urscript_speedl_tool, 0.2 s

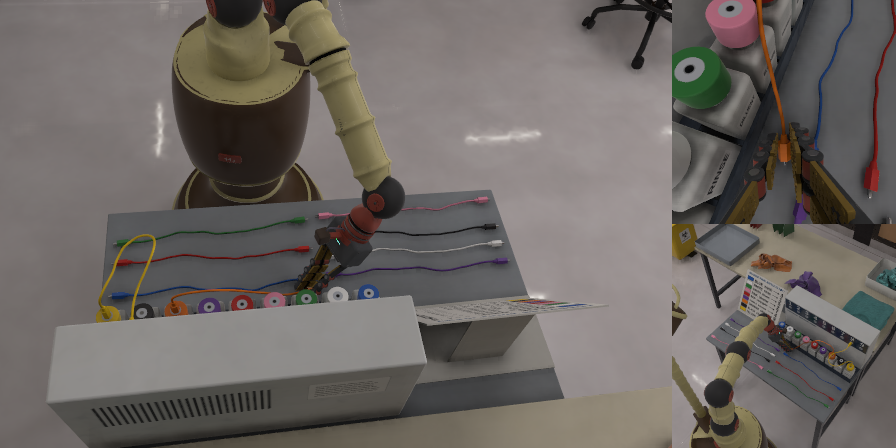R 36 1152 627, -46 85 -26, -49 0 87, 14. Base. Camera 1904, 7 82 57, 100 -8 0

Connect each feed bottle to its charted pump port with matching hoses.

speedl(in_tool([0.057, 0.046, -0.139, 0.00, 0.00, 0.00]), a=5)
rq_move(255)
set_base([0.000, 0.000, 0.00])
